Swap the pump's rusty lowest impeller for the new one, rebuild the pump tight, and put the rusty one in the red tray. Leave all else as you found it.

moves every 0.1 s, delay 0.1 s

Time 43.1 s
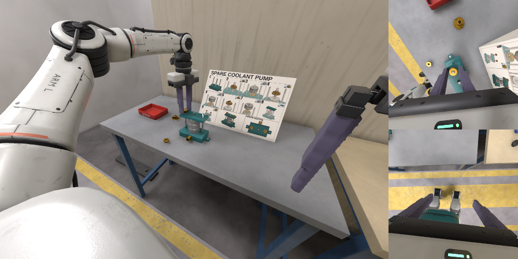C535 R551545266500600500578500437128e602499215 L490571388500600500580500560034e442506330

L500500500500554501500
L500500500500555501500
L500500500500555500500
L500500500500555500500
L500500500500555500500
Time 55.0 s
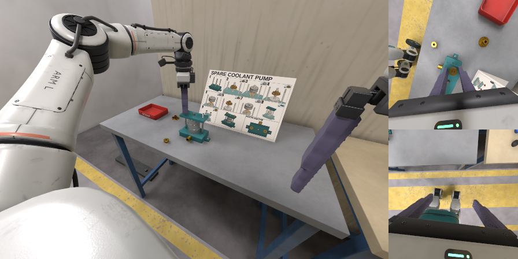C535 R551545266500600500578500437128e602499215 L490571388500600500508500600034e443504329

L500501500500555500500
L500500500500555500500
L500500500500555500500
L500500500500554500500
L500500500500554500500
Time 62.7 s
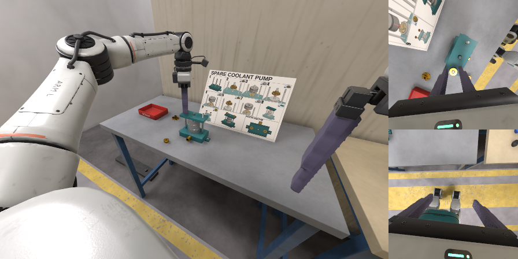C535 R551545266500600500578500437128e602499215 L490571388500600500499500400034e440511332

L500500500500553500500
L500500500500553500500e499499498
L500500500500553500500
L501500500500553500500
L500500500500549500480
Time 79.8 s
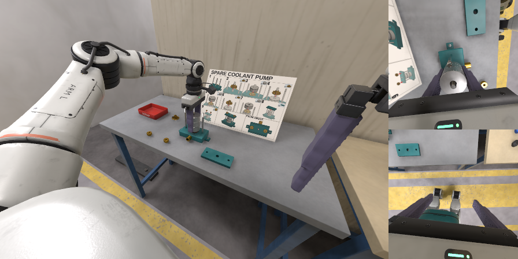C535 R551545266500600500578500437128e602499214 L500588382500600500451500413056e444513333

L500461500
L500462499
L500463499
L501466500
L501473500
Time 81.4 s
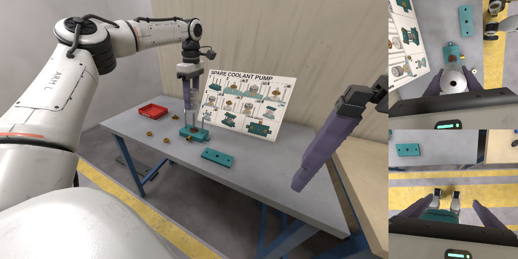C535 R551545266500600500578500437128e602499214 L495562383500600500451500413056e444505330

L450498511
L451499511
L456501510
L467507507
L478515504
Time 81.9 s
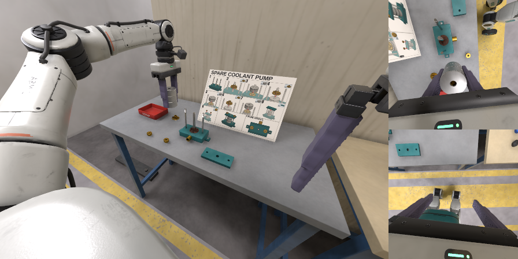C535 R551545266500600500578500437128e602499214 L469564390500600500451500413056e427509328

L488528502
L495539501
L499548500
L500550500
L500546499
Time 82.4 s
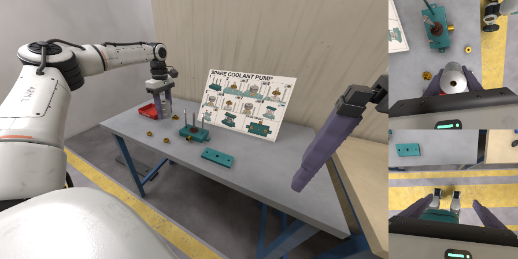C535 R551545266500600500578500437128e602499214 L465582391499600500451500413056e422515329

L501538499
L501526499
L500515500
L500505500
L500502500500500499518
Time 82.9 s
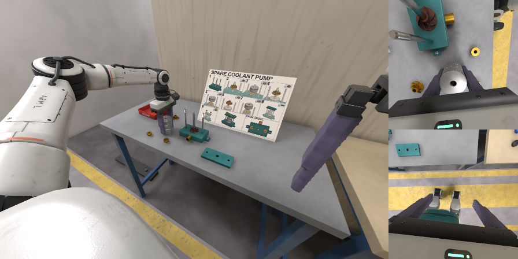C535 R551545266500600500578500437128e602499214 L465601391500600500451500413056e421521330

hold
L500500499500500500500
hold
hold
hold
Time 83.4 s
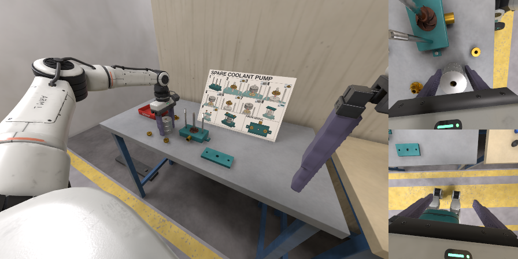C535 R551545266500600500578500437128e602499215 L465602391500600500451500413074e421522331

L500488500
L500473500
L500458500
L500450500500500500464
L504445499
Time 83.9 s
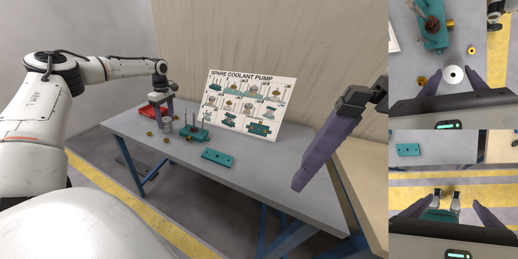C535 R551545266500600500578500437128e602499215 L464588391500600500451500413074e421519330

L511447497
L523455495
L534466492
L545480489
L551491488
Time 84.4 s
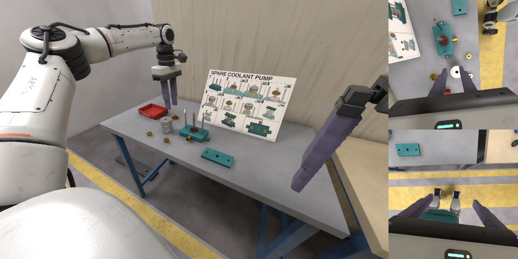C535 R551545266500600500578500437128e602499215 L476564388500600500451501413038e429508328

L551497489
L546501490
L532509492
L517518496
L507531499
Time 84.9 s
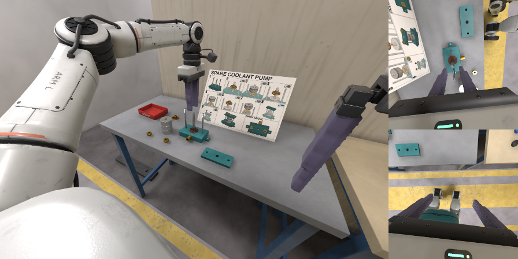C535 R551545266500600500578500437128e601499215 L499566383500600500451500413038e445505330

L502541500
L500545500
L499543500
L499534500
L500524500500500500470
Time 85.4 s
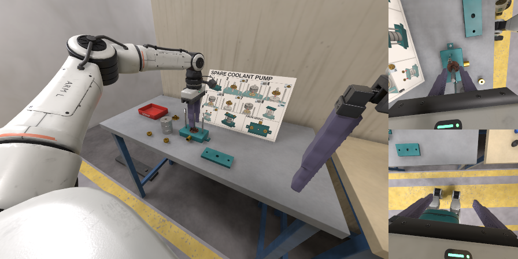C535 R551545266500600500578500437128e602499215 L500587382500600500451500413038e444512333

L500512500
L500504500
hold
L500500500
hold
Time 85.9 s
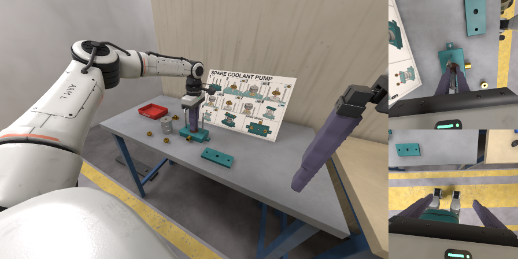C535 R551545266500600500578500437128e602499215 L500592382500600500451500413018e444514334

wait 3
L500489500
L500477500
L500468500
L500465500
L500463500
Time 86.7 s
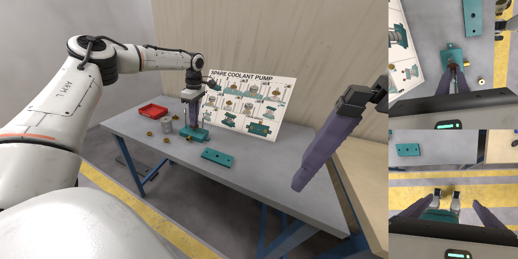C535 R551545266500600500578500437128e602499215 L500584382500600500451500413018e444511333

L500463500
L500463500
L499465500
L494473502
L486483506
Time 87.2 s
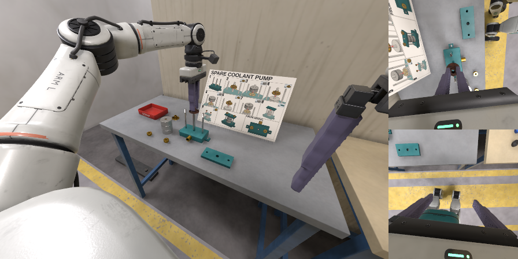C535 R551545266500600500578500437128e602499215 L500564382500600500451500413018e447505330

L472492511
L460498515
L453500518
L451500519
L450501519
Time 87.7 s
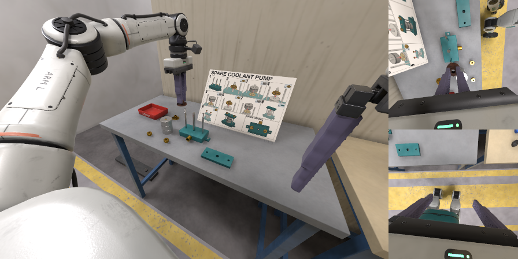C535 R551545266500600500578500437128e602499215 L483559389501600500451500413018e439505329

L450503519
L452509518
L457518517
L466531514
L477542509
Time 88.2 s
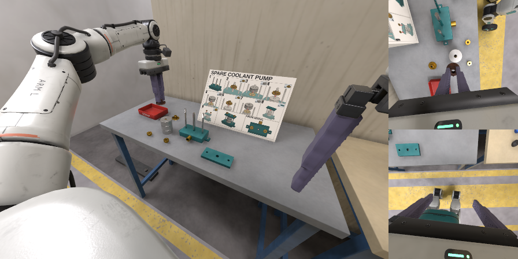C535 R551545266500600500578500437128e602499215 L457563399500600500451500413018e431511330

L488548505
L495551502
L499550501
L500545500
L501532500
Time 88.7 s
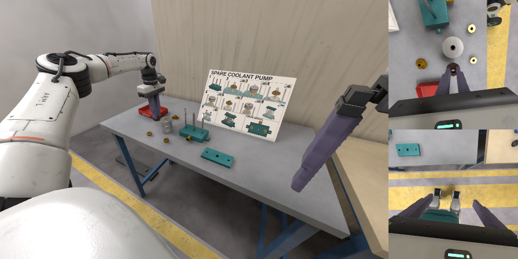C535 R551545266500600500578500437128e602499214 L450589401500600500451499413018e424520331

L500520500e500503501
L500509500e502497500
L501502500500500500516e502496499
Le502498500
L500500500
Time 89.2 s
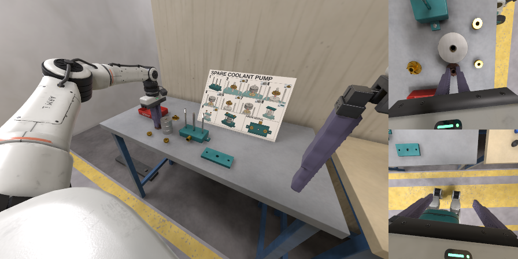C535 R551545266500600500578500437128e602499215 L450600401500600500451500413018e424522332

hold
hold
hold
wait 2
L500490500500503500504
L502482502501507501500
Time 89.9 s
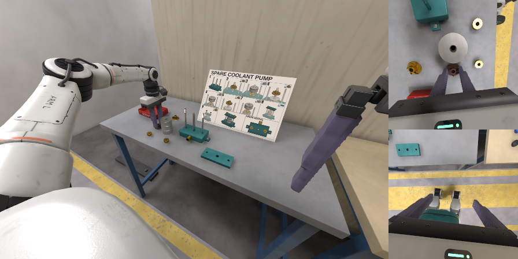C535 R551545266500600500578500437128e602499215 L450600401500600500451500413034e424522332

L508483510503514504500
L514489519506521507500
L522495531510528510500
L528498539514534512500
L532498542515535510500
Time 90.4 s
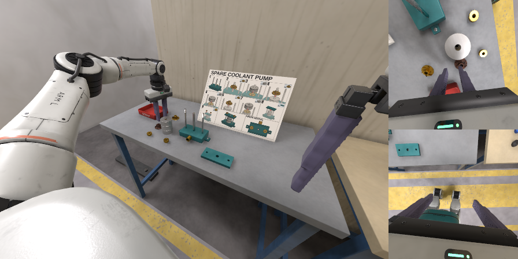C535 R551545266500600500578500437128e602499215 L456593410492599510426501433038e433519334

L531498540514533507500
L523500530509526503500
L515500519504517501500
L507500510501508500500
Le505498499
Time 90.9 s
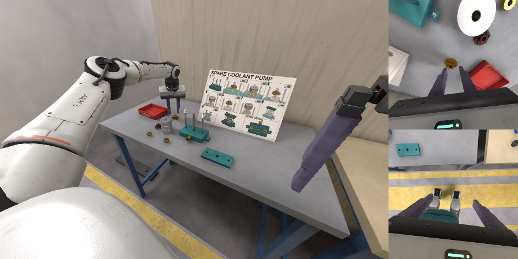C535 R551545266500600500578500437128e602499215 L470592427493594533402499480038e445523337

hold
hold
hold
hold
L501507500
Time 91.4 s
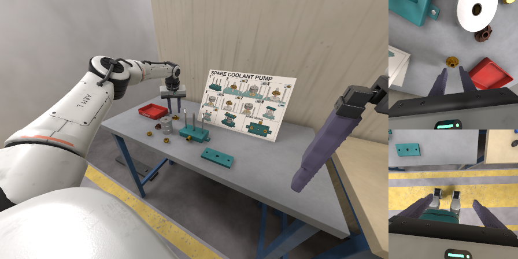C535 R551545266500600500578500437128e602499215 L471592428493594533402500481038e445522336

L502513499e501501499
L501515499e502499499
L500512500500501500470e502499499
L500507500e503500500
L500503500500500500500
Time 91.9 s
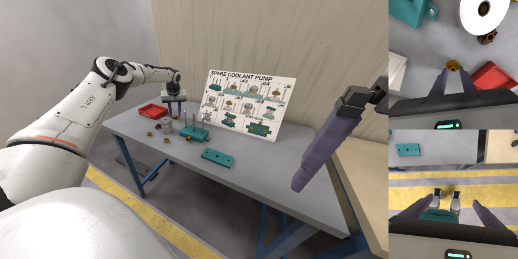C535 R551545266500600500578500437128e602499215 L471599427493594533402500482038e446522337

hold
hold
hold
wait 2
L500488500500497500500
L500474500500494500500
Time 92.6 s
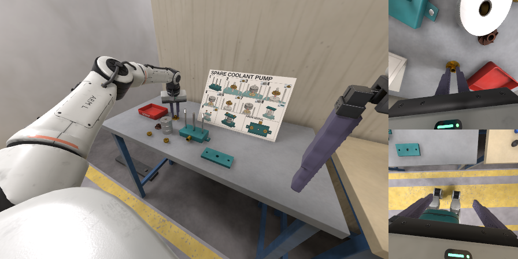C535 R551545266500600500578500437128e602499215 L471599427494594533402500481018e447522337

L500458499500490500500
L500451499500487500500
L501459498500489500500
L501472497500492500500
L501477498500493501500
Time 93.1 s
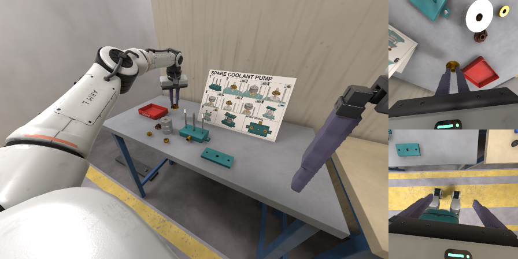C535 R551545266500600500578500437128e602499215 L471579427488594532407500464018e453517335

L502476498500493501500
L504476494500492500500e511502500
L510472483500487500500e502496498
L516470472500483500500e497490497
L524476462500482500500e490485495
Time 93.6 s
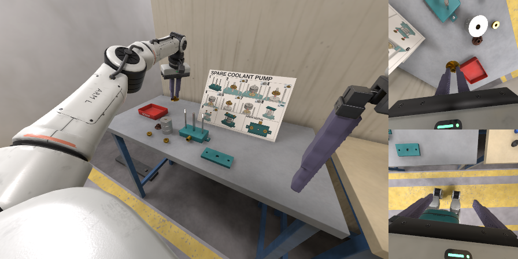C535 R551545266500600500578500437128e602499214 L473565423483594529414500449018e458516334

L527487456500483500500
L529496453499484501500
L530500452499485500500
L531501452499485500500
L528502455499486500500
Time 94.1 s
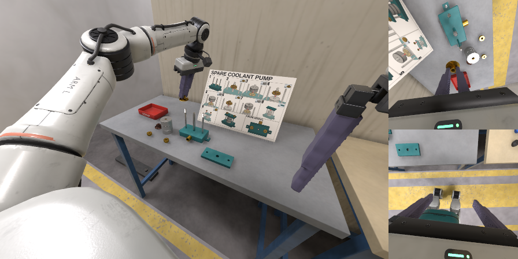C535 R551545266500600500578500437128e602499215 L488558400474594524434501425018e454508331

L523505464499488500500
L516509474498491499500e505504502
L508515485498494499500
L502517495499496500500
L501511499
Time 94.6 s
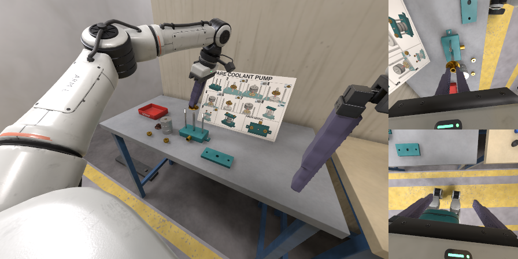C535 R551545266500600500578500437128e602499215 L499562383471594517450500413018e456507331

hold
hold
L500500500
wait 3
L499502499
L499504499
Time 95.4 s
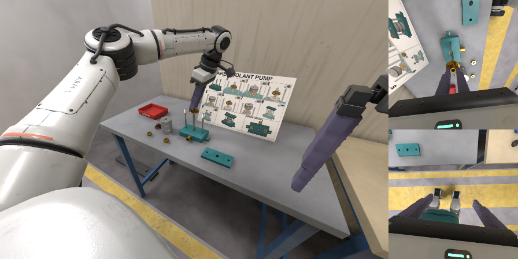C535 R551545266500600500578500437128e602499215 L499564383470594517451500413018e456508331

L499505500
L500505500
L500505500
L500504500
hold
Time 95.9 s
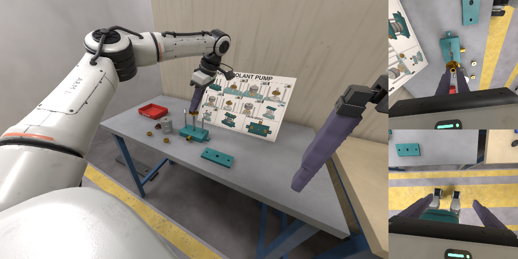C535 R551545266500600500578500437128e602499215 L499567383470594517451500413018e455509332

hold
hold
L500509500
L500517500
L499524500
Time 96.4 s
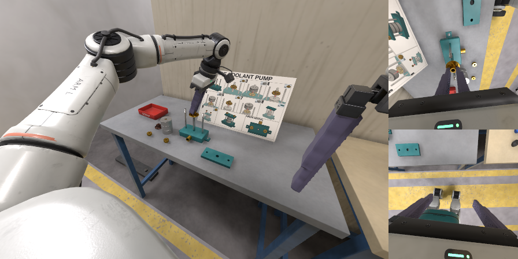C535 R551545266500600500578500437128e602499215 L499570383470594517451500413018e455510332

L499527500
L499529500
L500529500
L500526500
L500522500
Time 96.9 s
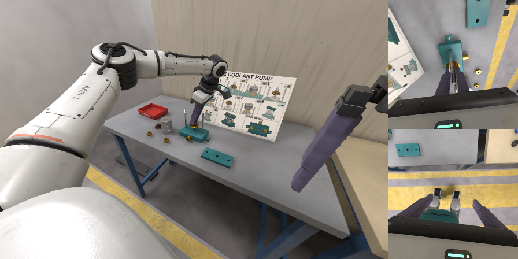C535 R551545266500600500578500437128e602499215 L499586383470594516452500413018e454516335

L500515500
L499510500500500500517
L499505500
hold
hold
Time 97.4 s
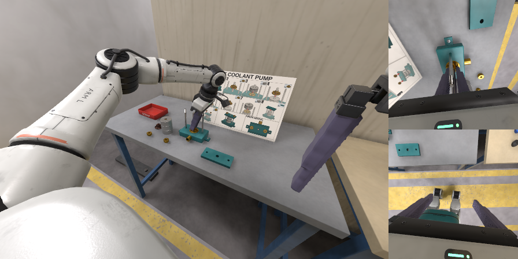C535 R551545266500600500578500437128e602499215 L499591383470594517451500413020e454518335

hold
L501500500
hold
hold
hold
L500487500
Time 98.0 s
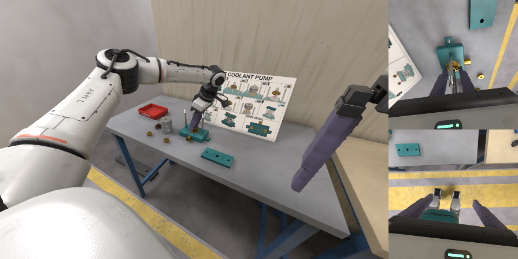C535 R551545266500600500578500437128e602499215 L499592383470594516451500413035e454518335

L500473500
L500459500e499487495
L500451499500500500540e501485494
L500451500500500500540
L498458500499500499540
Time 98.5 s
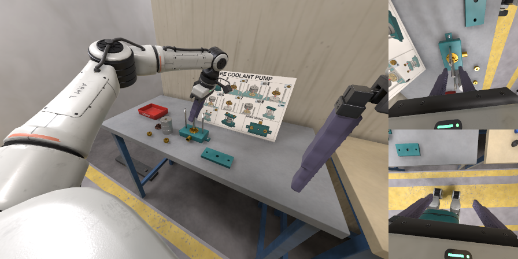C535 R551545266500600500578500437128e602499215 L499575383470594517451500413035e454512333

L489473502498500497540e491486494
L477487505496500493540e476492497
L463497509494500489520e458500498
L454502511492500485500e450505498
L450506511491500484500e451508496
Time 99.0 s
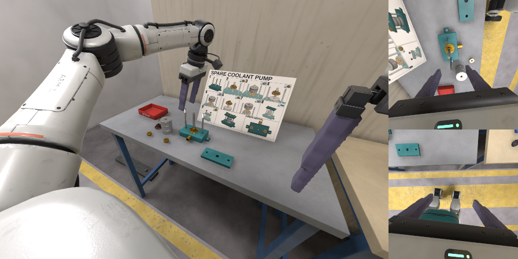C535 R551545266500600500578500437128e602499215 L486562386483598510451500413078e439508330

L452512511492500486500e458512495
L461523509495500492500
L471532507
L484532504500500500500
L493525501
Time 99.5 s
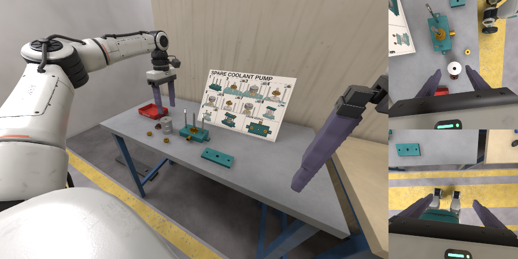C535 R551545266500600500578500437128e602499214 L466574390500600500451500413078e423515329

L498514500
hold
hold
L500500500
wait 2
L500509500
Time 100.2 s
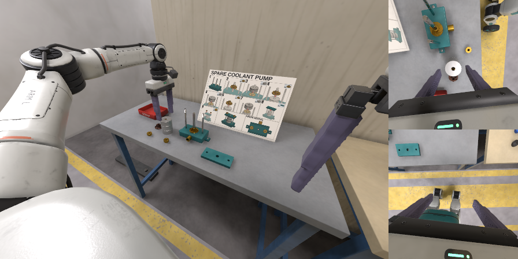C535 R551545266500600500578500437128e602499215 L465579391500600500451500413078e421517329

L500518500
L499522500
L500521500
L500522500
L500523500
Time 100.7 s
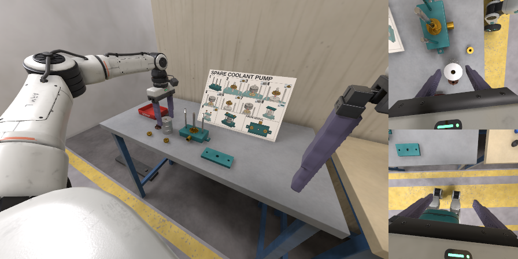C535 R551545266500600500578500437128e602499215 L465589391500600500451500413078e420520330

L500522500e501501501
L500521500e502500501
L500518500
L499516500500500500468
L500510501
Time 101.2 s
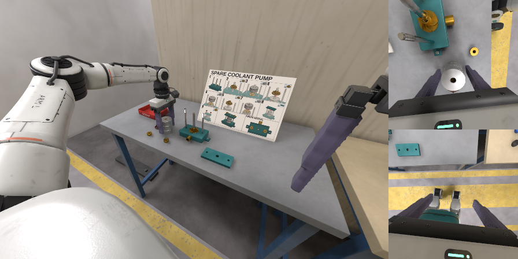C535 R551545266500600500578500437128e602499215 L464599391500600500451500413078e421521330

L500504500
hold
L500500500
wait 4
L500494500
L500486500
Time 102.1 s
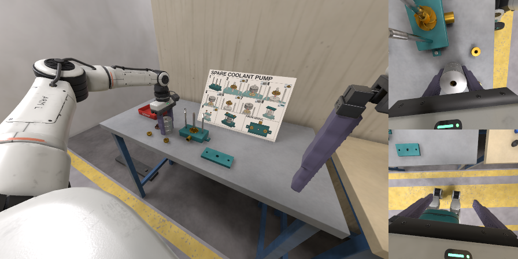C535 R551545266500600500578500437128e602499215 L464602391500600500451500413056e421522331

L501475500
L501468500
L501465500
L501468500
L501476499
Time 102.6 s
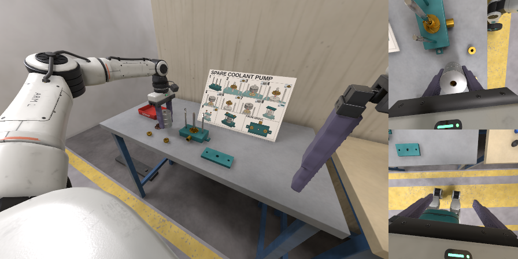C535 R551545266500600500578500437128e602499214 L464590391500600500451500413056e421518329

L500484499
L500491500
hold
hold
L500497500
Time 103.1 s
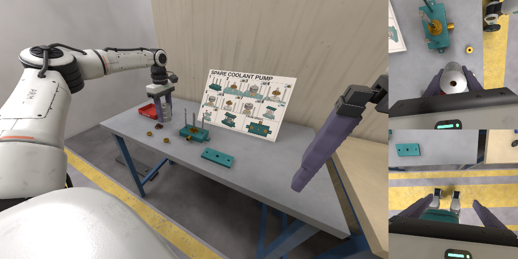C535 R551545266500600500578500437128e602499214 L465583391500600500451500413056e422516329

hold
hold
L500498499
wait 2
L500488500
L501477499
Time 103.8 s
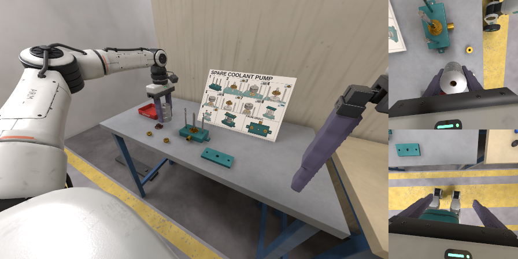C535 R551545266500600500578500437128e602499214 L464582391500600500451500413056e422516329

L507466498
L512460497
L521462495
L529469493
L539479490
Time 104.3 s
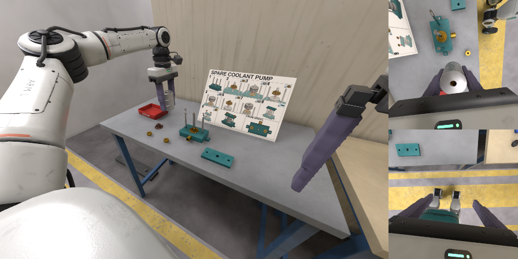C535 R551545266500600500578500437128e602499214 L471566389500600500451500413056e427510328

L547488488
L549494488
L545497489
L534500492
L523504494
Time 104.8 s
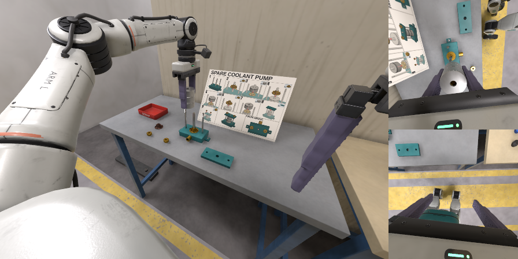C535 R551545266500600500578500437128e602499214 L495562383500600500451500413056e443505329

L512513497
L504521499
L500521500
L499516500
L500507499
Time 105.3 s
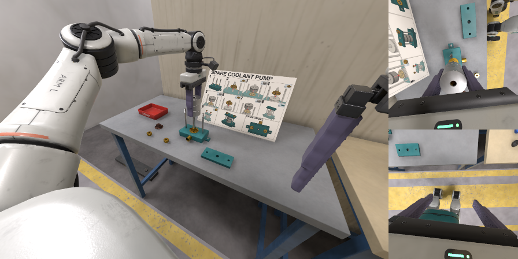C535 R551545266500600500578500437128e602499214 L500572382500600500451500413056e445507331

L500501499
hold
hold
L500499499
L499500499
L499501499
